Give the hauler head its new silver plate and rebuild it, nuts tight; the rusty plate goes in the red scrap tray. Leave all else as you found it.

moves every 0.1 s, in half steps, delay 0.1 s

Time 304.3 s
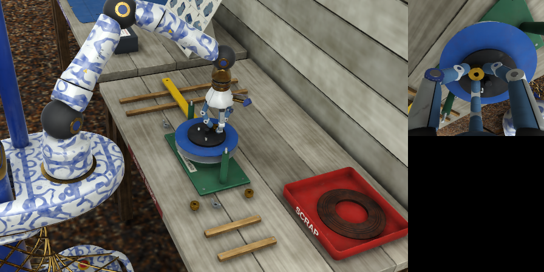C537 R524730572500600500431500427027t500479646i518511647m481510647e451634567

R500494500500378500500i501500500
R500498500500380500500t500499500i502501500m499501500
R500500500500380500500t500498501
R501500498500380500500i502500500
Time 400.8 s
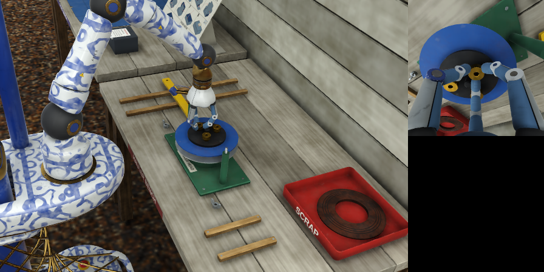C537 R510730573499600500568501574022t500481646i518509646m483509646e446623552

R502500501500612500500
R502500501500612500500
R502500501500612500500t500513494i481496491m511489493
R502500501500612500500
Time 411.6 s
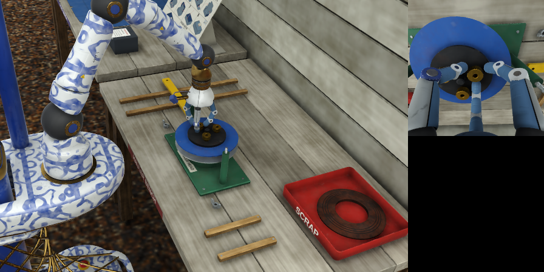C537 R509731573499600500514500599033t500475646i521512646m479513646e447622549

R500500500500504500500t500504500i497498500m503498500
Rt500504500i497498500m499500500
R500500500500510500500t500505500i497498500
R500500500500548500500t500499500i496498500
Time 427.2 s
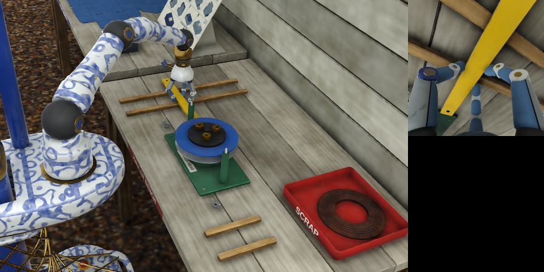C537 R492757653500600499591501541038t500472646i517514644m473516646e443666595

Rm522486490
Ri496488497m521486491
hold
R497494503
R497480503i497487497m520486491
R497460503
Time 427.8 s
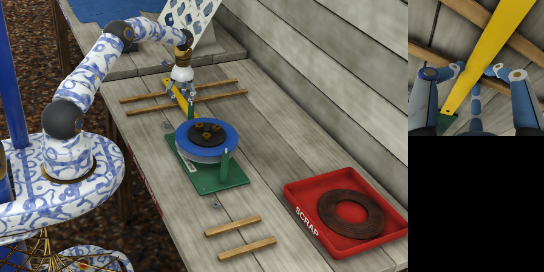C537 R492757653500600499591501541038t500472646i517514644m473515647e443665595

R497434503
R500416500i496487496m505488496
R501396498m501488497
R501384498
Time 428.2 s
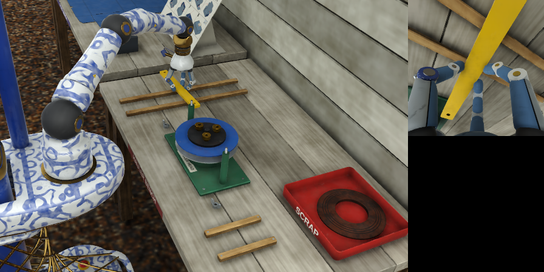C537 R491742654500600500591500541032t500470647i518511645m485513643e442660593

R502378496i497488496m500487497
R505386485
R515408452e493452471
R527438420t500519493i499488497m500487498e487436459
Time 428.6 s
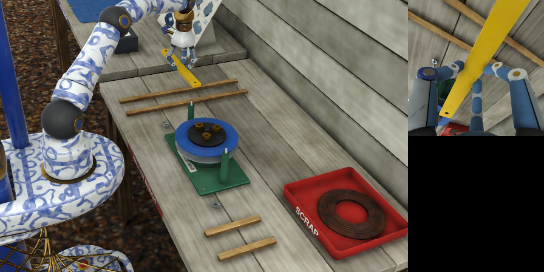C537 R493716649500600500591500541032t500469647i518511645m484512644e442649586

R532468398
R535490386
R537500383
R536498385
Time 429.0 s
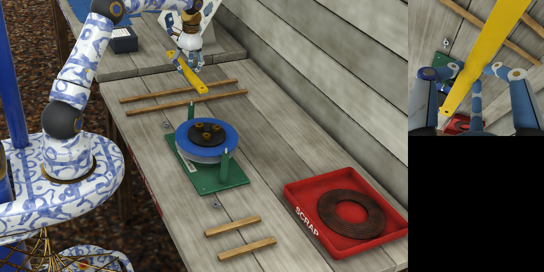C537 R499713629500600500591500541032t500469647i518511645m483512644e440637578

R534498384
R536498385t500520492i500488497m499487497
R536498385
R536498385e507478459
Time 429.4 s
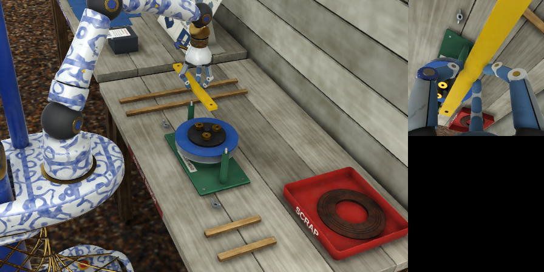C537 R507713605500600500591500542032t500469647i518511645m483512644e440628566

R536498385e508482462
R535498386e512486464
R533498390
R529506406
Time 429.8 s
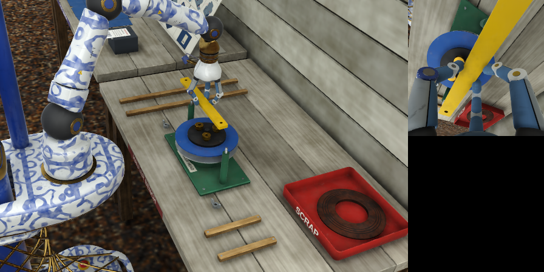C537 R516713578499600500591500542032t500469647i518511644m483511644e443623555

R519520436
R510528467
R503518488
hold
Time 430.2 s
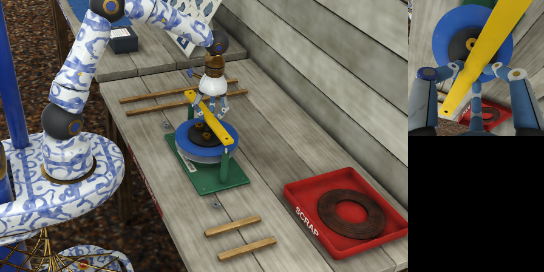C537 R518717569499600500591501542032t500469647i518511644m483511644e445623553

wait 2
R500498500
R500504500
R501508498
R501510498500502500500
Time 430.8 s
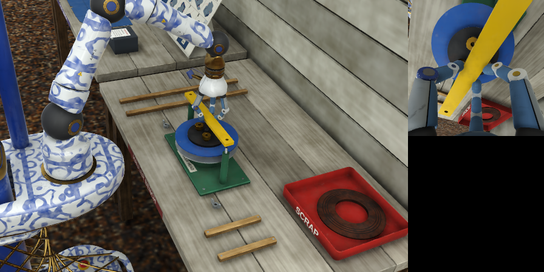C537 R518718569499600500591501542032t500469647i518511644m483511644e446623553

R501510498m499488497
R503510499
R503510499502500501500
R501508498
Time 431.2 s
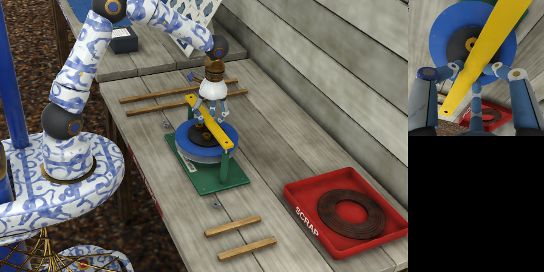C537 R519720569499600500591500541032t500469647i518511644m483511644e447624554

R499508497
R500510500500502500500
R500510500
R501510498
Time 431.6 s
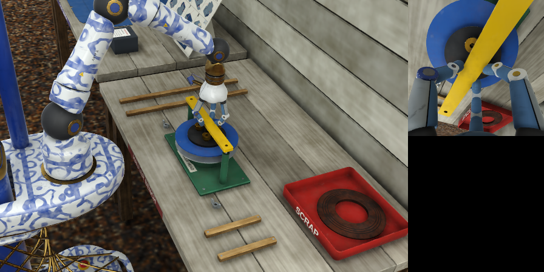C537 R519723569499600501592501540032t500469647i518511644m483511644e448625554

R501508498
R500508500
R500510500t500521491m498489498
R498510499
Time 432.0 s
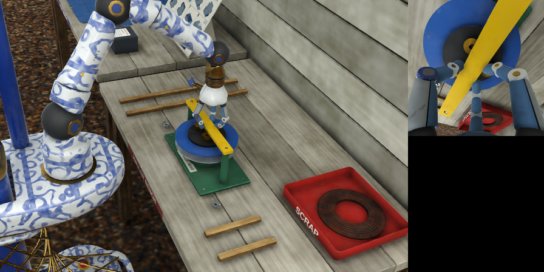C537 R519725569499600501592500540032t500469647i518511644m483511644e448625555

R500508500
hold
hold
R498500499500498500500t500516494i498492498m501493499
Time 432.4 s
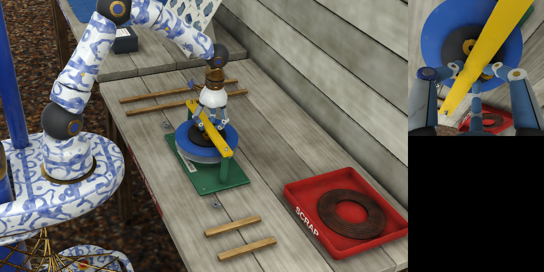C537 R519727569499600501592500540032t500469647i518511644m482512644e449626555

R498502499t500506498i500496499m500496499
R500502500500498500500t500499500i501500500m499500500
R501494498500500500500t500499500i502500500
R501460492500520500500t500498500i503500500m498500500
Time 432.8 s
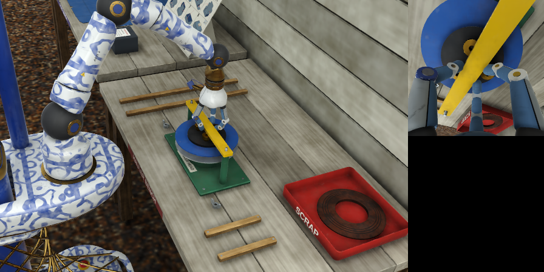C537 R519727569499600501591501541034t500468647i517512644m482513644e449626555

R502428481498546499500t500498500i503500500m497501500
R503432453498572499500t500495500i507503501m493503501
R507460424497590501500t500491500i513507502m487507502e489490491
R510482408499598502500t500494500i513507502m488506502e500498496
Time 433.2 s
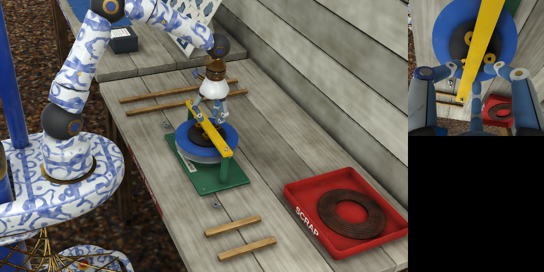C537 R519716564500600500599500512041t500465647i521513645m479514645e445623552

R512494405500598500500t500498500m491504501
R513498401500598500500
R512500400498598499500i502501500m497501500
R510502399497598501500
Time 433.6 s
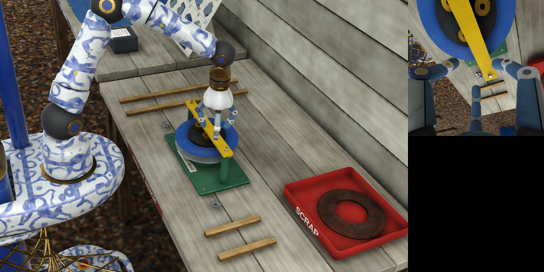C537 R522714544499600501582501443062t500459647i533520647m467519646e447623551

R510502404498598499500i501500500
R510512408500598500500e538524508
R509528416500596500500e546532514
R507556435498592499500
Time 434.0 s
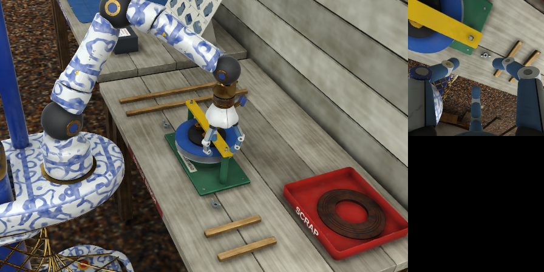C537 R524716521499600501515501401064t500460647i534520647m465520646e456628551

R505580454498586499500
R502592475498572499500
R501592492498558499500
R500576500498542499500
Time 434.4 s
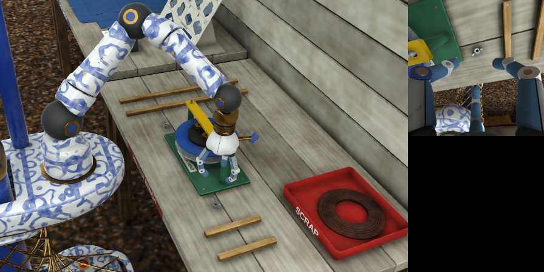C537 R525733513499600501457500410064t500460647i535520647m465520646e466638555

R499554502500528500500
R497530501500514500500
hold
hold
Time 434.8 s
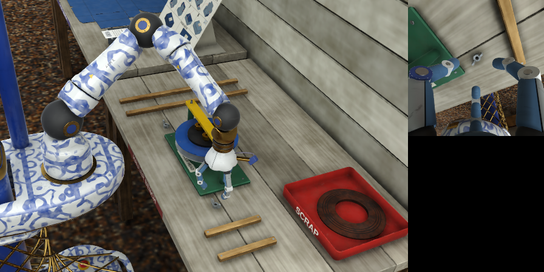C537 R525743513499600500442499419064t500460647i535520647m465520646e470642557

hold
hold
hold
R499534497500516500500
R498568495500530500500e530542511
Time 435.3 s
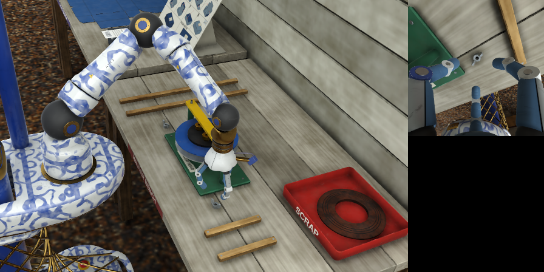C537 R525743513499600500441500419064t500460647i535520647m465520646e471643557

R500572496500526500500
R501556498
R498540499
R500530500
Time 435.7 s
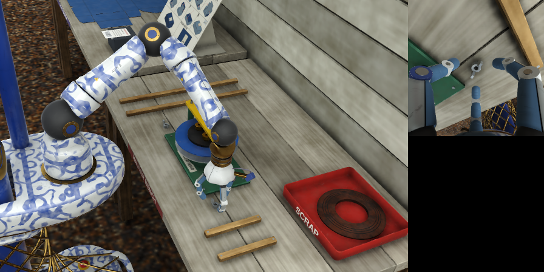C537 R525756512499600500430499429064t500460647i535520647m465520646e475650558

R499516502
R500506500
hold
hold
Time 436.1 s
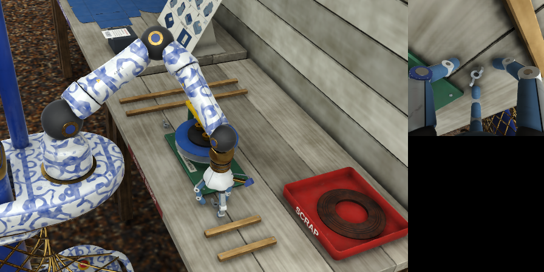C537 R525760512499600500430500429064t500460647i534520646m465520646e477651558

Rt500505500i496498500m504498500
hold
Rt500506500m504498500
Rt500506500i496498500m504498500
Rt500506500i496498500m504498500
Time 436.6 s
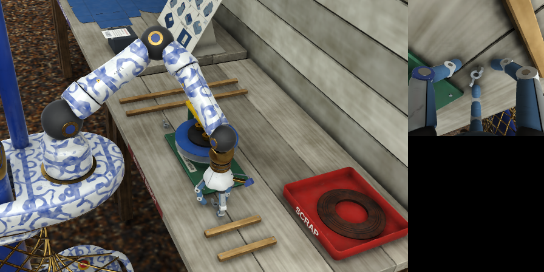C537 R525760512499600500430500429056t500464647i531518646m469518646e477651558

Rt500506499i496498500m504498500
Rt500506499i496497500m504498500
Rt500505500i496497500m504498500
Rt500504500m503498500
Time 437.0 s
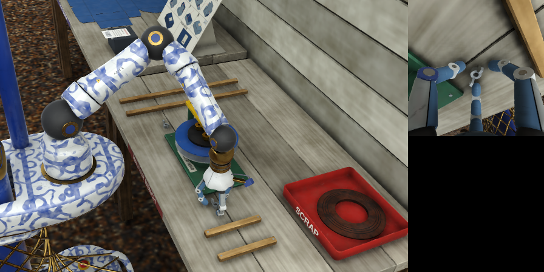C537 R525760512499600500430500429045t500472646i527516646m473516646e477651558

Rt500504500i496498500m503498500
Rt500504500i496498500m503498500
Rt500504500i496498500m503498500
Rt500504500i496498500m504498500
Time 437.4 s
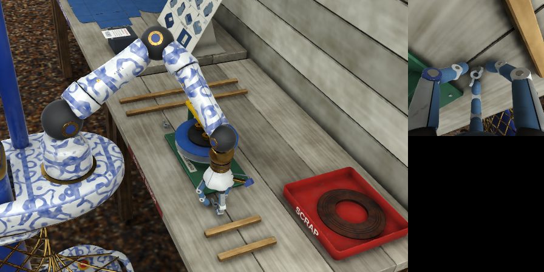C537 R525760512499600500430500429035t500477646i523513646m477514646e477651558

Rt500504500i496498500m504498500
Rt500504500i496498500m504498500
Rt500504500i496498500m504498500
Rt500504500i496498500m504498500
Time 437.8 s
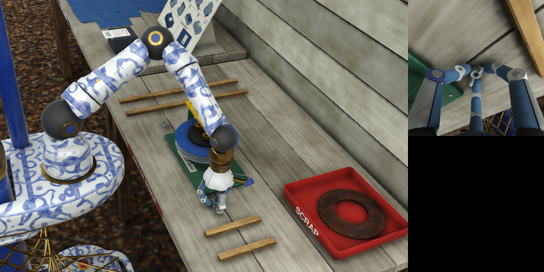C537 R525760512499600500430500429025t500482646i519511646m481511646e477651558

Rt500504500i496498500m504498500
Rt500499500i496497500m504497500
Ri501500500m504497500
Rm504496500
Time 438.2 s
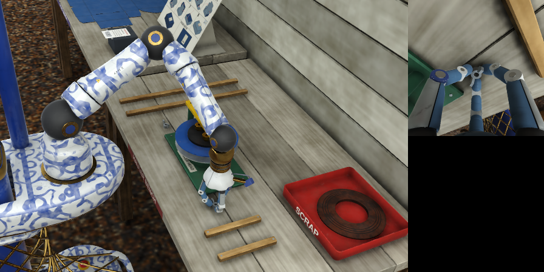C537 R525760512499600500430500429018t500484647i515510647m485510647e477651558

Rm505496500
Rt500503499i497498499m503498499
Rt500508496i490494495m507495495
Rt500513494i484491492m512492492
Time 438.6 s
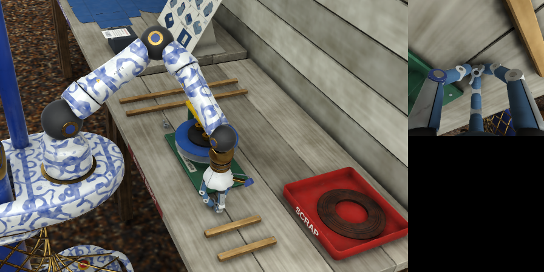C537 R525760512499600500430499429017t500482647i516510647m489507647e477651558

Rt500513494i485490492m513492491
hold
hold
R500486500
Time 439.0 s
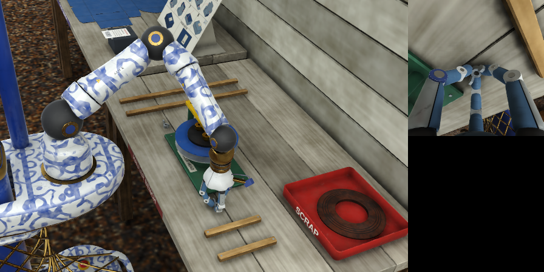C537 R525760512499600500430500429013t500484646i513509646m490506645e477651558

R500468500
R500448500
R500432500
R500420500500494500500i486489492m511493493
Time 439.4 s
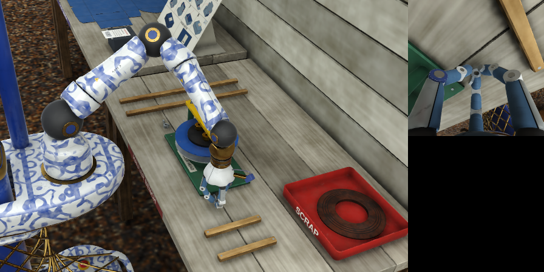C537 R525754512499600500430500429013t500484646i514509646m490506645e474648558

R500412500500484500500e465462500
R500408500500476500500
R499408502500468500500
R500410504499458502500
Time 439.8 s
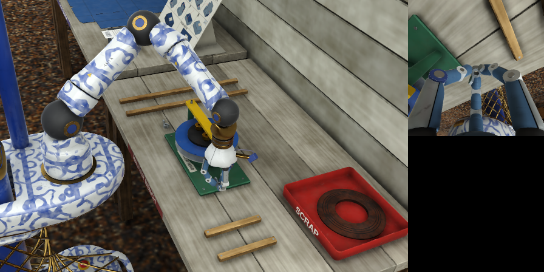C537 R525736512500600500438500422013t500484646i514508646m490506645e467639557

R502412510499444502500
R507426523502422501500
R510442537502404501500i487489491m511492493
R512464547500396500500e477478483
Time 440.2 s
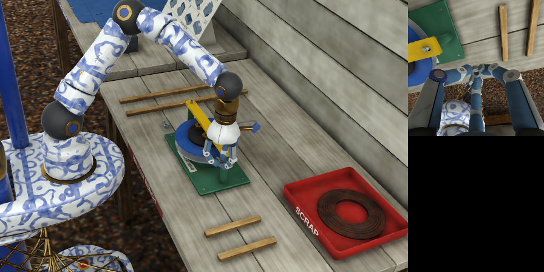C537 R526716516500600501484501401013t500484646i514508646m490506645e457628551

R512480551500394500500e485486489
R513492554500394500500
R513498554500394500500
R513502554500394500500
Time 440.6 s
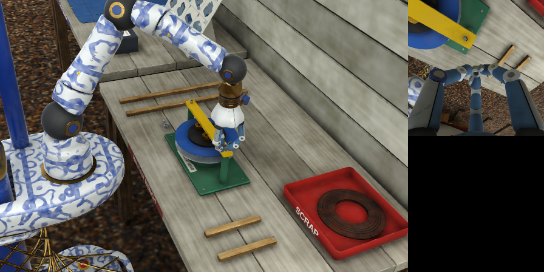C537 R528713525500600500550500413013t500484646i514508646m490506645e455626549

R512506551502398501500
R509518539502410501500i487488492m510493494
R506528527500426500500
R502522514500458500500
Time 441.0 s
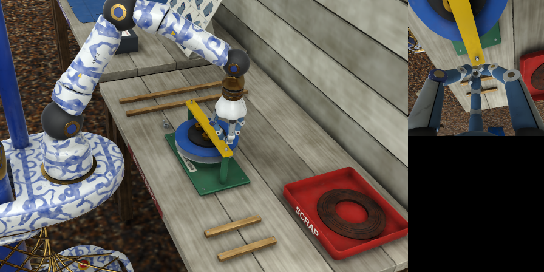C537 R531714535499600500595501469013t500484646i514508646m490506645e455625547

R500508504500486500500
hold
hold
R500512496
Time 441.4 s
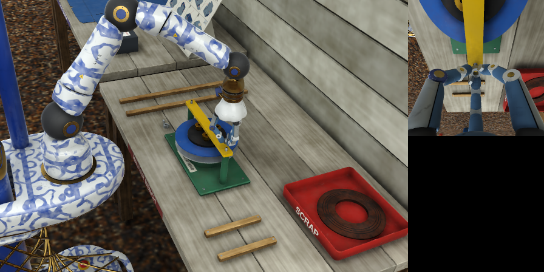C537 R531717537499600500599501488013t500484646i514507646m490506645e456626547

R501526492
R501528494i487488491
R501524498
hold
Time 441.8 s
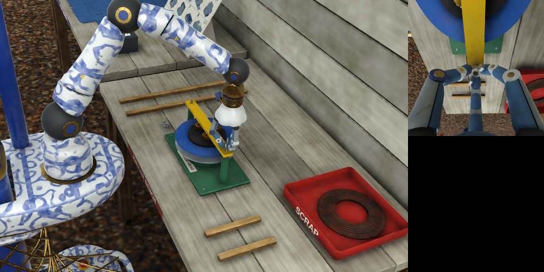C537 R531721536499600500599501487013t500484646i514507646m490506645e457627547

Rm509492495
R498502499
Re499502506
hold
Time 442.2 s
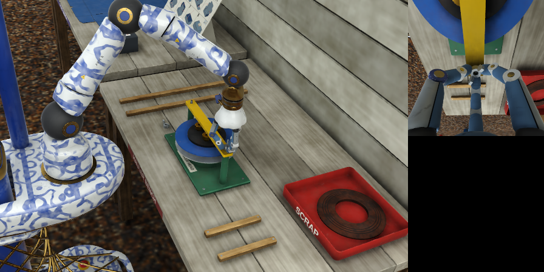C537 R531723536499600500599501487013t500484646i514507646m490506646e458627547

hold
R498502499500542500500
R497502501500584500500
R498502504500602500500
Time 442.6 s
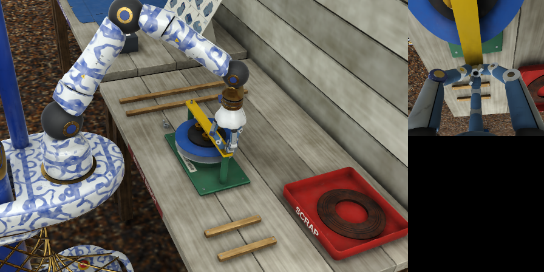C537 R531723536499600500591501459013t500484646i514507646m490506646e458628550

R498502504500604500500e500516535
R500502504500604500500
R500502504500604500500
R501502503500604500500
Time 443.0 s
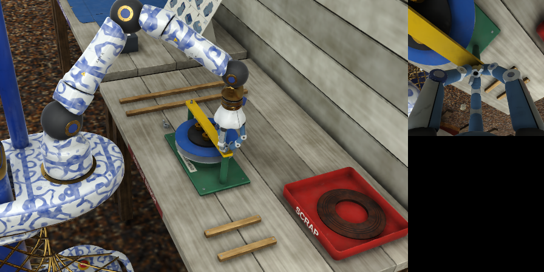C537 R531723536499600500548501412013t500484646i514507646m490506646e458631555

R503502503500606500500
R503502503498606499500t500513493i488488491m508491493e503526538
R504502502498604499500
R504502502501604498500
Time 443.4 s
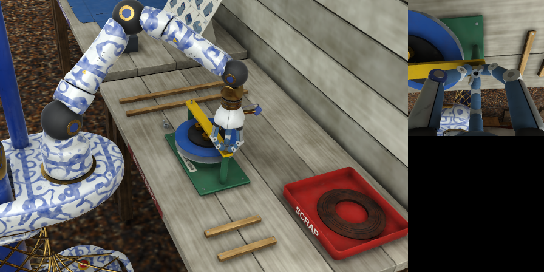C537 R530723537499600500474500403013t500484646i513507645m489506646e458635561

R504502502501598498500e503528532
R504500500500564500500
R504500500
hold
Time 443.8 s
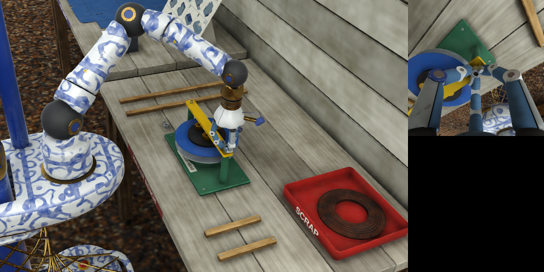C537 R530723537499600501427500431013t500484646i513507645m488506645e459640567

Ri490488493
R500500500
hold
hold
R503500499
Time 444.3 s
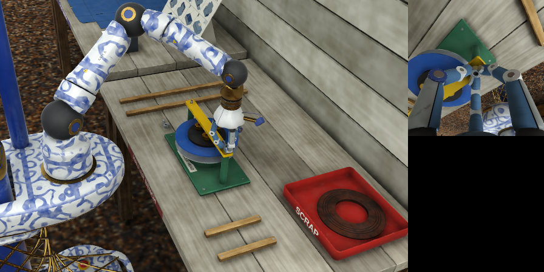C537 R530723537499600501427500432013t500484646i513507645m489506645e458640567

R500500500
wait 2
Ri490487492m508492495
Ri489490493
R503500499t500506497i495494497m504496498
R505500498t500499500i500500501m500500499
R505500498500498500500i501500500m499500500
R504500500500496500500t500498500i502500500m499500500
R500496496500498500500t500498500i503500500m499500500
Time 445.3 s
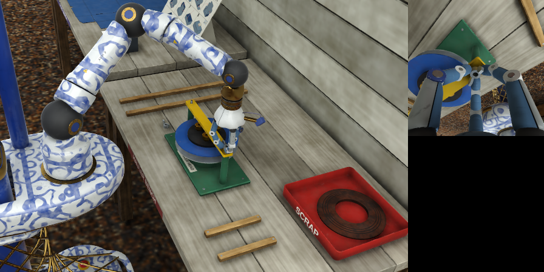C537 R531723537499600501428500431017t500482646i513509646m486507646e459640567

R497492488500504500500t500497500i504501500m498501499
R496490481t500491500i510504500m490506499
R493490475t500484500i513508501m484510500
R493492475500494500500t500484500m487508501
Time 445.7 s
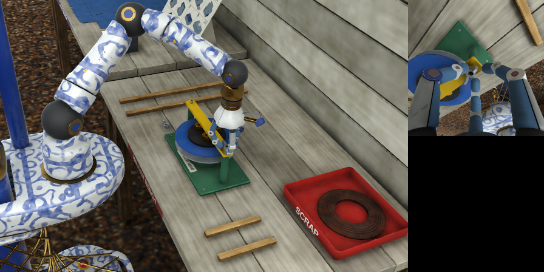C537 R530722534499600501427500432031t500474646i520511646m481510645e459639566

R500496476500486500500t500493500m493505501
R503500477500480500500t500501500i503502500
R503500477500478500500t500503500
R495498478498478499500
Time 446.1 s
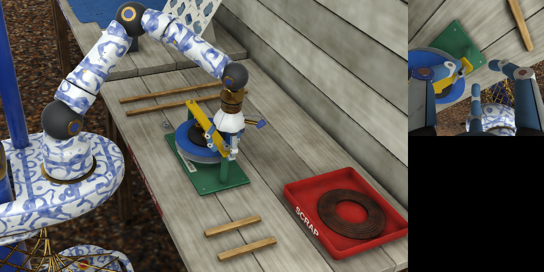C537 R530721529499600501434500424052t500465646i529517647m471517646e460637563

R486500476498478499500
R475500482500478500500
R464500493500478500500t500503500
R464500512500478500500t500504500
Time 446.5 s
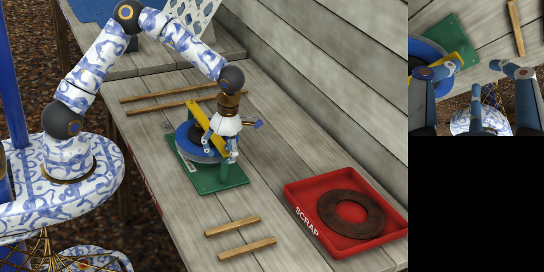C537 R527721525500600500447500415053t500463647i529517647m471517646e458634560

R475500531500478500500
R497500540499478502500
R521500542499478502500t500499500
R540502529500478500500
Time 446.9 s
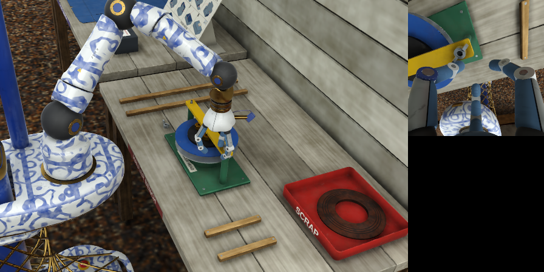C537 R524721532499600500463500407048t500471646i529517647m471517646e454632561

R551502509500478500500t500496500
R549500484500478500500t500495501e542522490
R538500464500480500500t500496501
R516500455501480498500t500498500
